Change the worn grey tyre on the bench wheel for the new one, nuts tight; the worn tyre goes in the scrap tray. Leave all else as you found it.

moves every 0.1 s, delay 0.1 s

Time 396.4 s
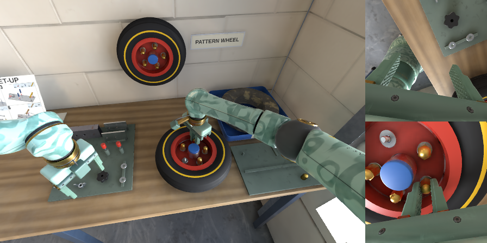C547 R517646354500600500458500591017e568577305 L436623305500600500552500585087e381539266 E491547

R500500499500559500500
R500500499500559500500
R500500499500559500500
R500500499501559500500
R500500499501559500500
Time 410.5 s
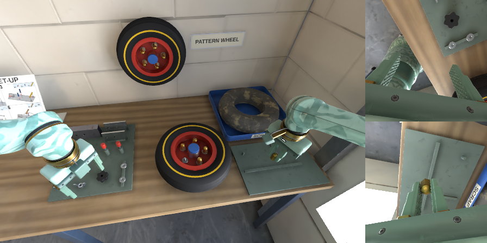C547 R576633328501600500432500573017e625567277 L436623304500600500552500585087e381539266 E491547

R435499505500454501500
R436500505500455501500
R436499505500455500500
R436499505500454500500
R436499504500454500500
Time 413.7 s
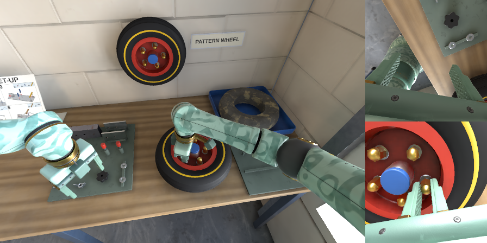C547 R506644334500600500474500403017e570586299 L436623304500600500552500585087e381539266 E491547

R500502500
R500502499
R500503499
R500504499
R500499499
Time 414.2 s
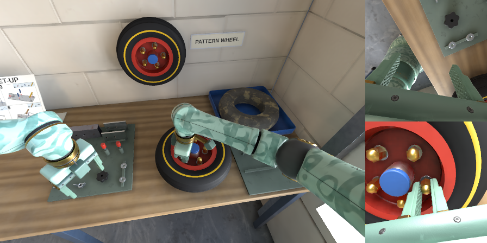C547 R506645334500600500474500403017e569586299 L435623305500600500552500586087e381539266 E491547

hold
hold
hold
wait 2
R500500499
R500500499500502500500
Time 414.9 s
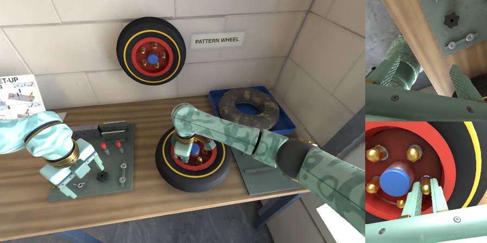C547 R506645334500600500474500403017e570586298 L436623304500600500552500585087e381539266 E491547

R500500499500513500500
R500500499500527500500
R500500499500542500500
R500500499500553500500
R500500499500557500500
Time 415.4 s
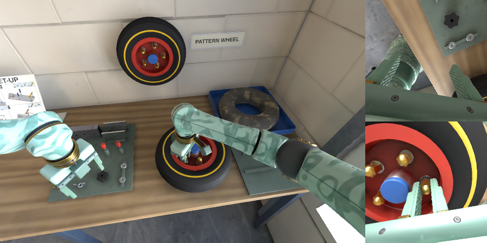C547 R506645334500600500423500436017e569586298 L436623304500600500552500586087e381539266 E491547

R500500499500558500500
R500500499501559500500
R500500499501559500500e498505496
R500501499501558500500
R501501499500558500500
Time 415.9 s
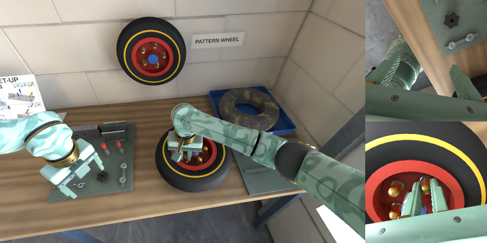C547 R506645334500600500409500540017e569588297 L436623304500600500552500585087e381539266 E491547

R501501499500559501500
R501501499500559500500
R501501499500559500500
R501501499500559500500
R501501499500558500500
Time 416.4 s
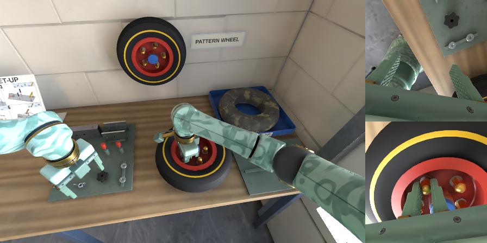C547 R506645334500600500497500600017e568589296 L436623304500600500552500585087e381539266 E491547

R501501498500558500500e498506495
R501501498500559500500
R501501498500559500500
R501501498501559500500
R501501498501559500500
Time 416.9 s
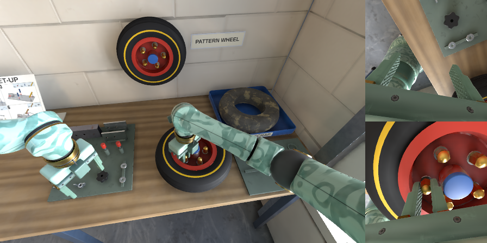C547 R506645334500600500589500546017e567591294 L436623304500600500552500585087e381539266 E491547

R501501498500558500500
R501501497500558500500
R501501497500559500500e496507493
R501501497500557500500
R500501497500547500500
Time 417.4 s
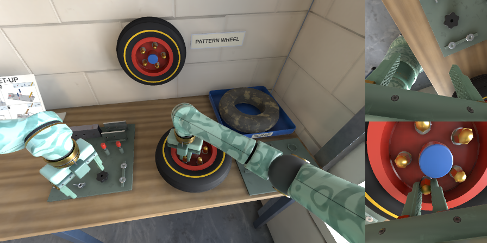C547 R506645334500600500581500442017e565594291 L436623304500600500552500586087e381539266 E491547

R500501498500535500500
R500501498500519500500
hold
hold
R500499499500500500500
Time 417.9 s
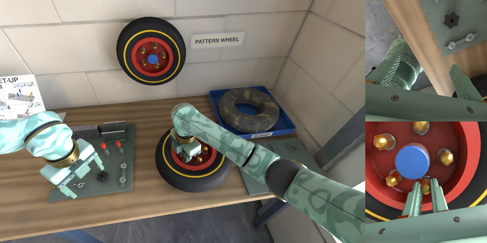C547 R506645334500600500557500418017e564595291 L436623304500600500552500585087e381539266 E491547

hold
hold
hold
R500499499500500500500
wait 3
R500499499500499500510
R500499499500499500507
hold
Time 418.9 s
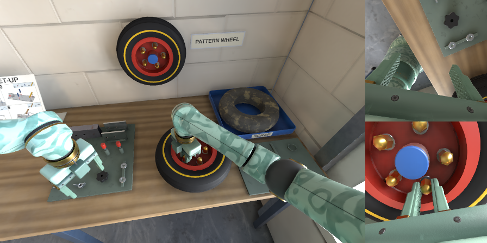C547 R506645334500600500557500418024e564595291 L436623304500600500552500585087e381539266 E491547

R500500500500500500500
hold
R500500500500486500500
R500500499500465500500
R501500498500451500500
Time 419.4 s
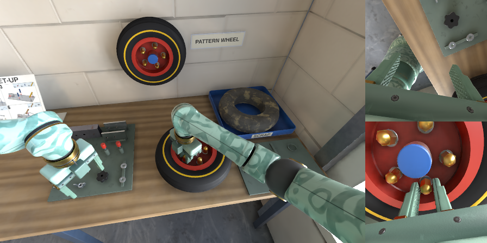C547 R506645334500600500576500435024e564594291 L436623304500600500552500585087e381539266 E491547

R500500499500445500500
R500500500499443500500
R500499500499442500500
R501499500500441500500
R500500499500441500500
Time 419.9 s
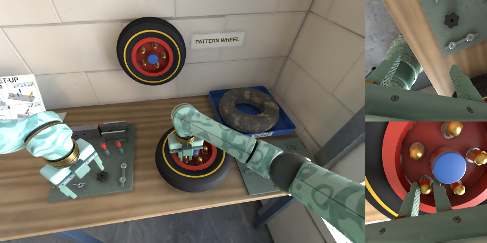C547 R506645334500600500593500537024e567592294 L436623304500600500552500585087e381539266 E491547

R500499499499441500500
R500499500499441500500
R500500500500442500500
R500500500500442500500
R500499500500441500500
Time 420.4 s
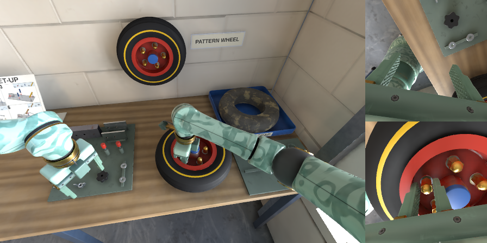C547 R506645334500600500496500600024e568589296 L436623304500600500552500585087e381539266 E491547

R500499500500441500500
R500499499500442500500
R500499499500442500500e500500500
R500499500500441500500
R500500500500441500500
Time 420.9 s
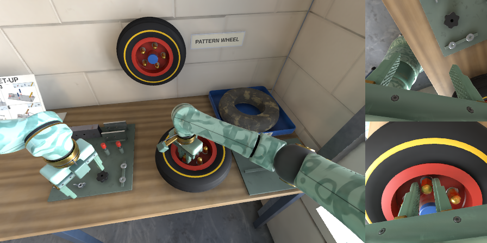C547 R506645334500600500408500540024e569588297 L436623304500600500552500586087e381539266 E491547

R501500500500442500500
R501499500500442500500
R500499499500441500500
R500500499500441500500
R500500500500444500500
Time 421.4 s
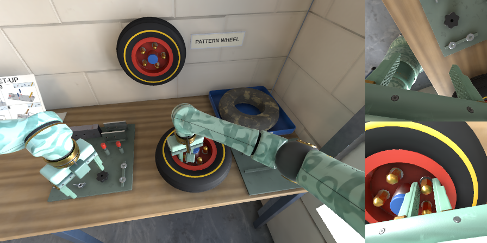C547 R506645334500600500424500435024e570587298 L436623304500600500552500585087e381539266 E491547

R500499500500448500500
R500499500500463500500
R500499500500484500489
hold
R500500499500500500500
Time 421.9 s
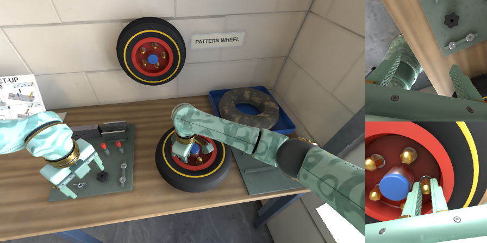C547 R506645334500600500458500409016e570586299 L436623304500600500552500585087e381539266 E491547

R500500499500513500500
R500500499500534500495
R500500499500548500500e498505497
R500500499500555500500
R500500499501558500500
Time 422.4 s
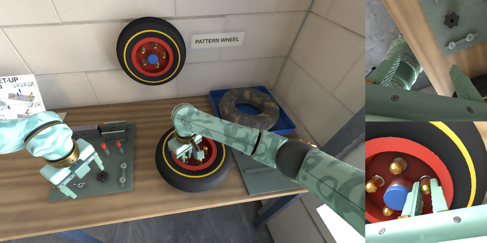C547 R506645334500600500412500453017e569587298 L436623304500600500552500585087e381539266 E491547

R500500499501559500500
R500500499500559500500
R501500499500559500500
R501500499501559500500
R501500499500558500500
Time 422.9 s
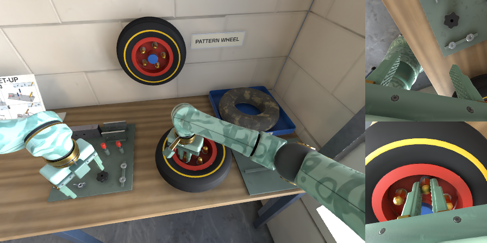C547 R506645334500600500420500560017e569588297 L436623304500600500552500585087e381539266 E491547

R501500499500558500500e498505496
R501500499500559500500
R501500499500559500500
R501500499501558500500
R501500499501558500500
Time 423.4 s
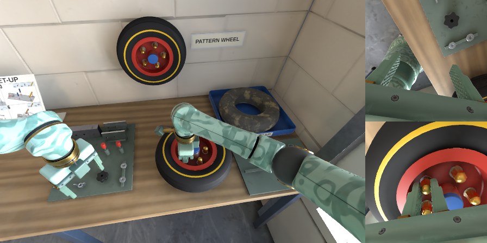C547 R506645334500600500529500596017e568590296 L436623304500600500552500585087e381539266 E491547

R501500498500559500500
R501500498500559500500
R501500498501559500500e498506494
R501500498501559500500
R501500498500559500500
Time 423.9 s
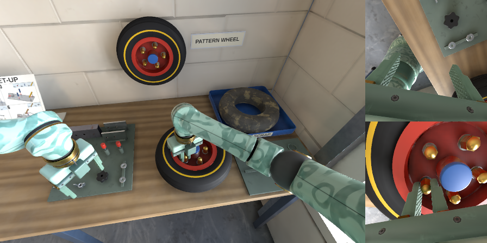C547 R506645334500600500599500515017e566592294 L436623304500600500552500586087e381539266 E491547

R501500498500559500500
R501500498500558500500
R501500498500556500500
R501500498501552500500
R501500498501537500500
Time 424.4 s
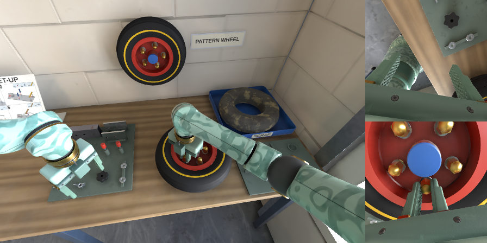C547 R506645334500600500569500428017e565594292 L436623304500600500552500585087e381539266 E491547

R500500498500516500500
hold
hold
R500499499500500500500
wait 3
R500499499500500500500
hold
hold
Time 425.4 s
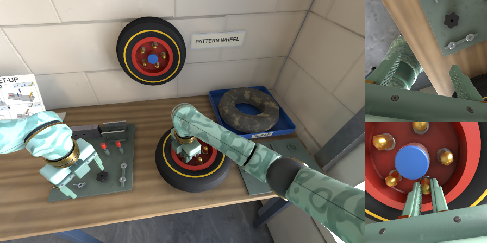C547 R506645334500600500557500418017e565594291 L436623304500600500552500585087e381539266 E491547

hold
R500499499500500500510
R500499499500500500507
R500499500500499500500
R501500500500484500500
R501501499500464500500
R500500498500451500500
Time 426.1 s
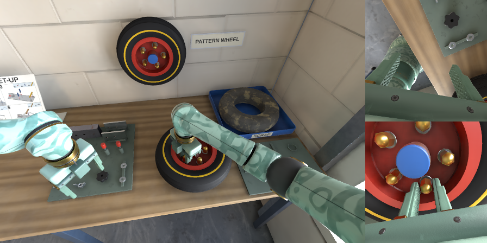C547 R506645334500600500571500429024e565594292 L436623304500600500552500585087e381539266 E491547

R500500499499444500500
R501500500499442500500
R501499500500442500500
R500499500500442500500
R500499500500441500500
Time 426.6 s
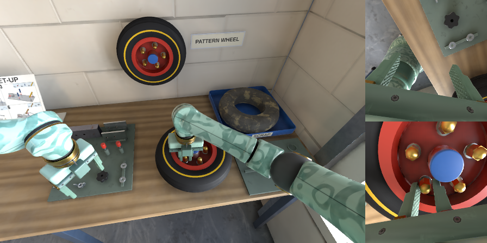C547 R506645334500600500592500539024e567591294 L436623304500600500552500585087e381539266 E491547

R500499500500441500500
R500500500500441499500
R500500499500441499500
R500499499499442500500
R500499500499442500500
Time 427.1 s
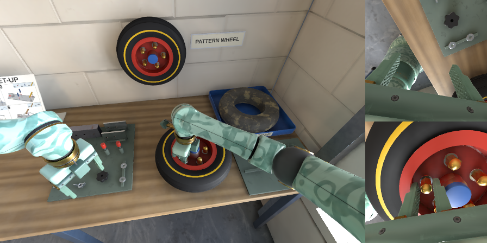C547 R506645334500600500505500600024e568589296 L436623304500600500552500585087e381539266 E491547

R500500500500442500500
R500500500500441500500
R500499500500441500500e500500500
R500499500500442500500
R500500499500441500500
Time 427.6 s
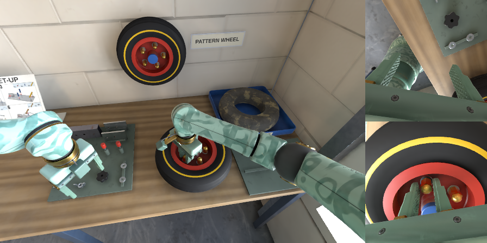C547 R506645334500600500418500558024e569588297 L436623304500600500552500585087e381539266 E491547

R500500500500441500500
R500500500500442500500
R501499499500442500500
R501499499500441500500
R500500500500444499500
